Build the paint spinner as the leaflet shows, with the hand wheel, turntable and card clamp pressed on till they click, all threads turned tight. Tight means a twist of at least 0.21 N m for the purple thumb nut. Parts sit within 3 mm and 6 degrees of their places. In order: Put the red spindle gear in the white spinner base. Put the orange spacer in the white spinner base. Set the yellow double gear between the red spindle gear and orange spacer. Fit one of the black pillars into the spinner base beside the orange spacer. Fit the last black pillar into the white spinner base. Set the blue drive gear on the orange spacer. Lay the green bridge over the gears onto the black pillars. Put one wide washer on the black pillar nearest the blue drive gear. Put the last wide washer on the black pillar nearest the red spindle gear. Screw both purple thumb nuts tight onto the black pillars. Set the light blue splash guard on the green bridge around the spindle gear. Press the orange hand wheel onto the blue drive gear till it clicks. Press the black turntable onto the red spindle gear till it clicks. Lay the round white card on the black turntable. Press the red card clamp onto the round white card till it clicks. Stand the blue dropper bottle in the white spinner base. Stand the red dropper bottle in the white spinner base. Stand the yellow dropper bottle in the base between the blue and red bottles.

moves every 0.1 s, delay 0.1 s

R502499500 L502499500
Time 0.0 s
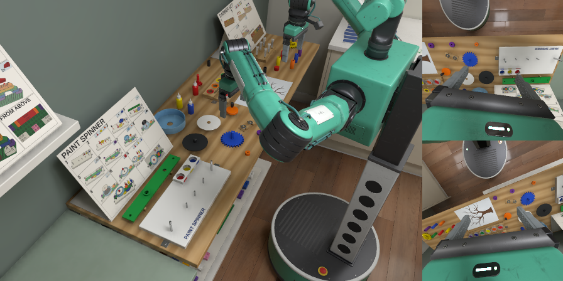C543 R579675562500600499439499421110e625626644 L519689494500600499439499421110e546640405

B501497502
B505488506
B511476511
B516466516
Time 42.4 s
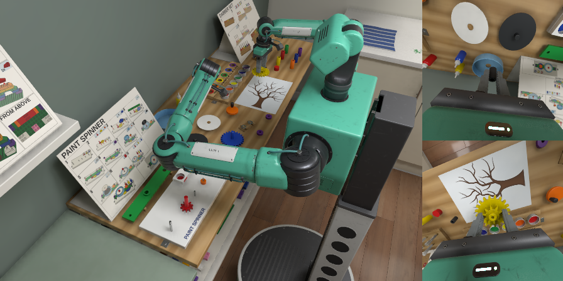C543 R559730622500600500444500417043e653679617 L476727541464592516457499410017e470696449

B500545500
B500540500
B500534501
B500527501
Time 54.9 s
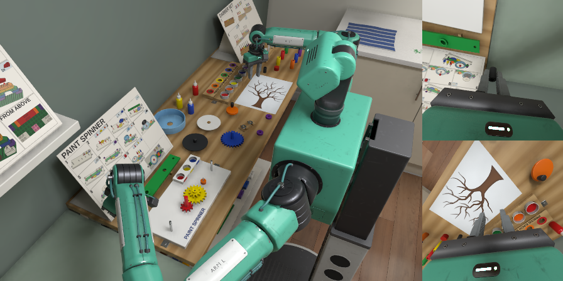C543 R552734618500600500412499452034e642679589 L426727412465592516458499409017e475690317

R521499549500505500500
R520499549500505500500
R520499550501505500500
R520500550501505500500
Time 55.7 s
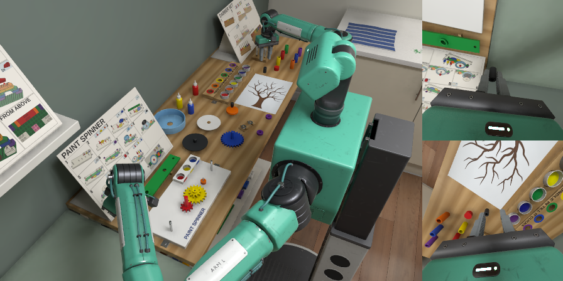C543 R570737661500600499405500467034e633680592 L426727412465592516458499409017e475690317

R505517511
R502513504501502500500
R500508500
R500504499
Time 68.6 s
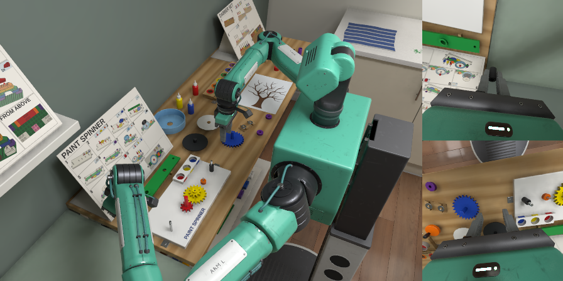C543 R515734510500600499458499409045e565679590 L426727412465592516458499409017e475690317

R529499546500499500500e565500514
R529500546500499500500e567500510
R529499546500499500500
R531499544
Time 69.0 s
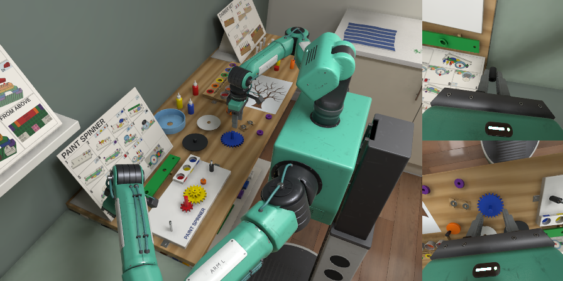C543 R527734531499600499459499409045e595678597 L426727412465592516458499409017e475690317

R534500542501499499500
R536500539501498500500
R539500536
R542500534500499499500
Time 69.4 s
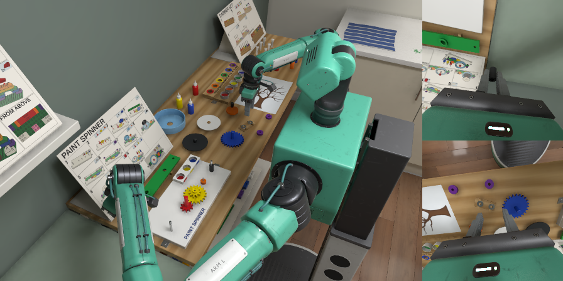C543 R542734551499600500461499408045e625679594 L426727412465592516458499409017e475690317

R542502532500499499500
R538510528501499500500
R531516523501499500500
R521518515
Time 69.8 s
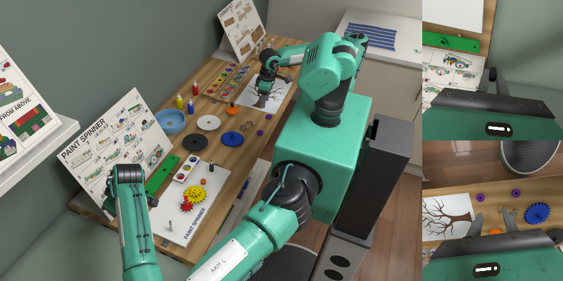C543 R560737565499600500463499407045e652679584 L426727412465592516458499409017e475690317

R511518507500499500500e510502494
R504514503
R502509501
R501505499
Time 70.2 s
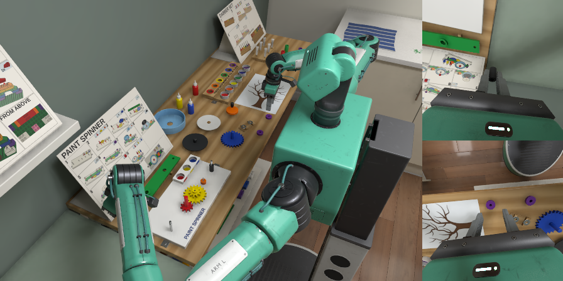C543 R566745570499600500464500407045e658679580 L426727412465592516458499409017e475690317

R501503499
R501501499
hold
hold
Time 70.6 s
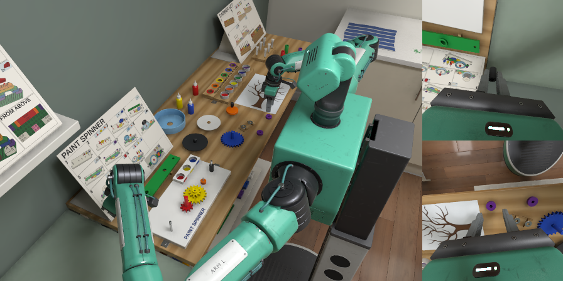C543 R566746570499600500464500407045e658679580 L426727412465592516458499409017e475690317

hold
hold
R500499498
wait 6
R502508501
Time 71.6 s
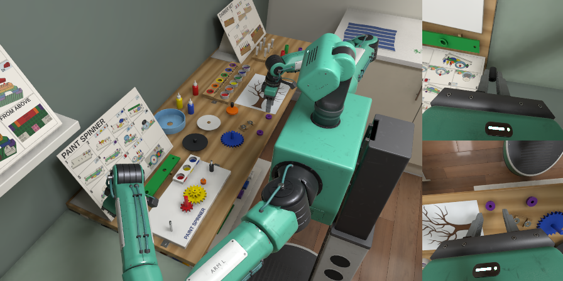C543 R566746570499600500464500407045e658679580 L426727412465592516458499409017e475690317

R502516502
R502520502
R502520502
R502517501
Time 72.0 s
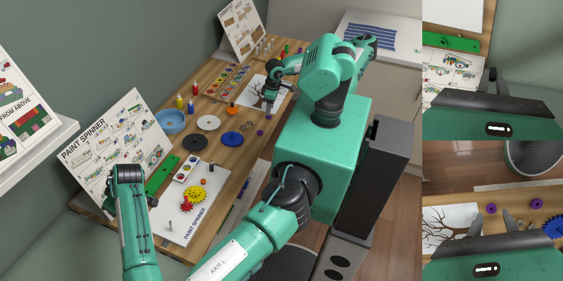C543 R566753571500600500464500407045e657679581 L426727412465592516458499409017e475690317

R502514500
R501511500
R501509500
R501505499
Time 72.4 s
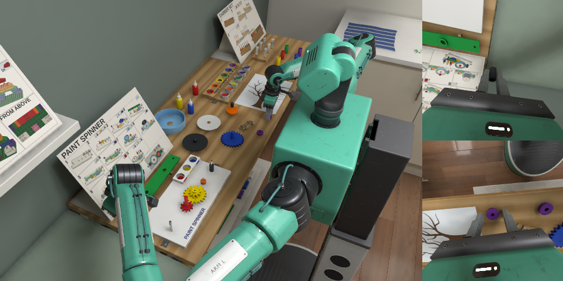C543 R566760571500600500464500407045e656679582 L426727412465592516458499409017e475690317

R501501499
hold
R501499499500500500460
R501499499500500500460
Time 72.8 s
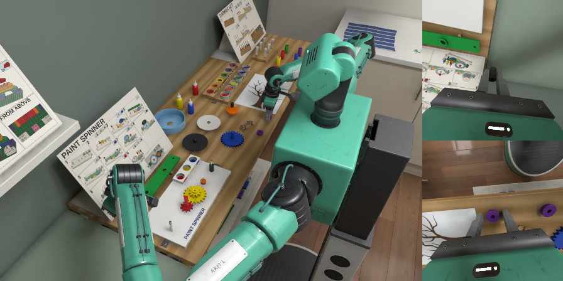C543 R567761571500600500464500407045e655679582 L426727412465592516458499409017e475690317

R500499500500500500467
hold
hold
R501499499
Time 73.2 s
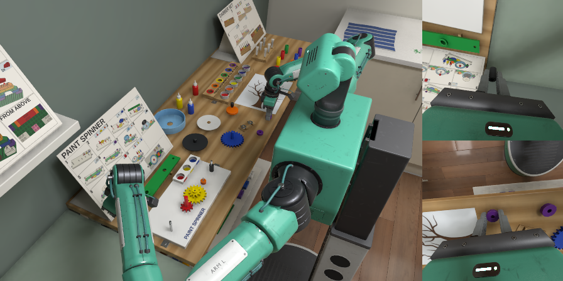C543 R566761571500600500464500407027e655679582 L426727412465592516458499409017e475690317

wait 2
R501489499 L513501500500506500500
R501478499 L526502501500512500500
R501467499 L533503500500515500500
R501459500 L536503501500517500500
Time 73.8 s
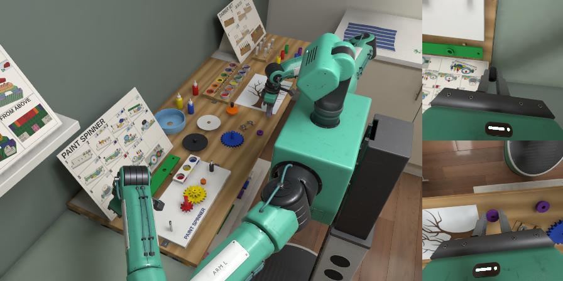C543 R566755571500600500464500407027e657678581 L433728413467592520447499415017e477690315

R501458500 L538504501500518500500
R501462500 L538504502500519499500
R500471500 L536504502501519499500
R500481499 L534504501501518500500
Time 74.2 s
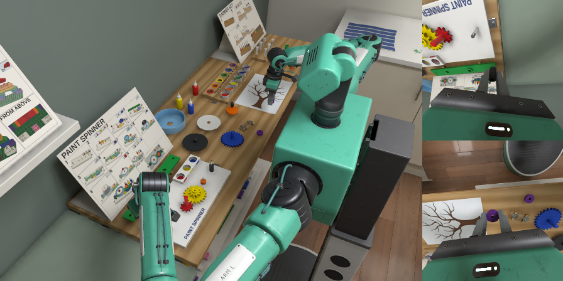C543 R567737571499600500464500407027e660678579 L449729414474592528426499433017e483688309

R501490499 L531504501500518500500
Re498506502 L527504501500517499500
L522506501500513499500
L518507500500509500500
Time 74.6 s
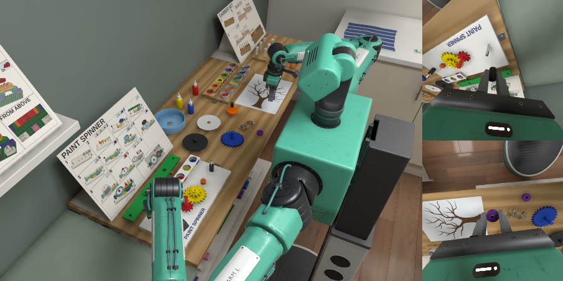C543 R567734571499600500464500407027e660679579 L462732415483592534411500455017e487687305

L513506499500506500500
L508505499500504500500
L505504500500503500500
L503503500
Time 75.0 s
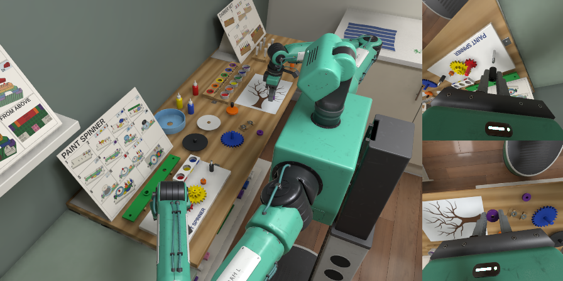C543 R567734571500600500464500407027e660679579 L467735415486592536407500463017e489687304

hold
L501500499
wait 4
L500500499
L500500498
hold
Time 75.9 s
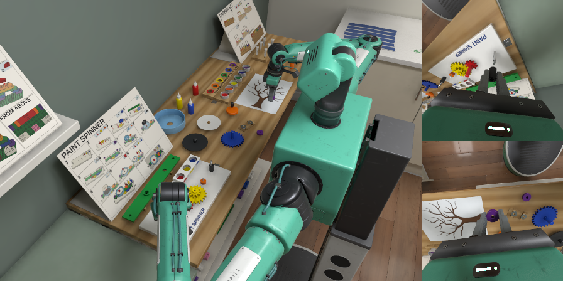C543 R567734571500600500464500407027e660679579 L467735415486592536407500463017e489687304

hold
hold
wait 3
L501504500
L501509500
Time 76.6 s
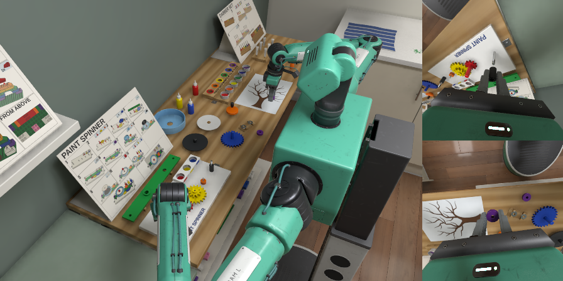C543 R567734571500600500464500407027e660679579 L467736415486592536407500463017e489687304

L501509499
L500507500
L500507501
L499507502
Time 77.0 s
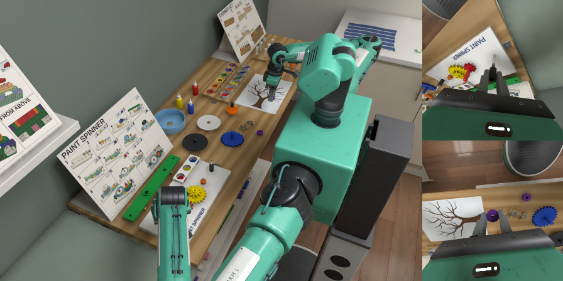C543 R567734571500600500464500407027e660679579 L467740415486592536407500463017e489688304

L500505501
L501504499e499497502
Re498503502
L501500499
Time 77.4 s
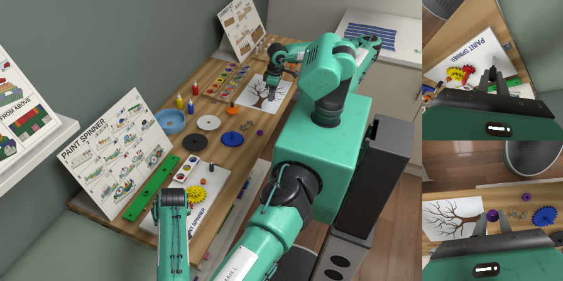C543 R567734571500600500464500407027e660678579 L466742415486592535407500463017e489688304

hold
hold
L501509500
L501519500
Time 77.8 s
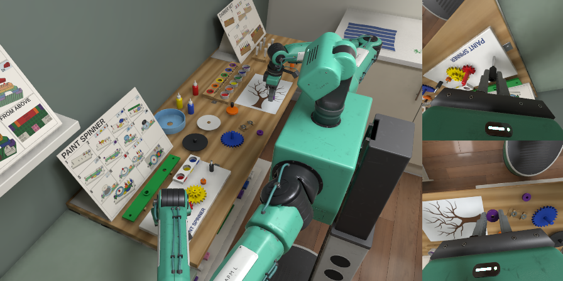C543 R567734571500600500464500407027e660679579 L466743415486592536407500463017e489688304

L500523499
L501523499
L501517499
L501510499
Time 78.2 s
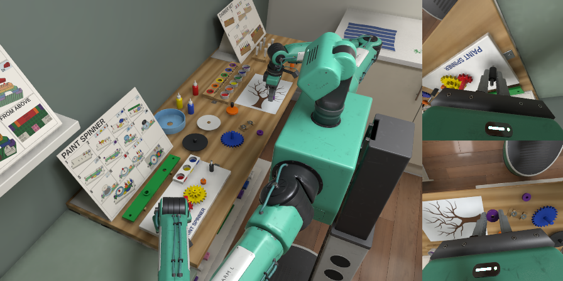C543 R567734571500600500464500407027e660679579 L466753415486592536407500463017e488690305

L501504499
hold
hold
L501501499500501500510
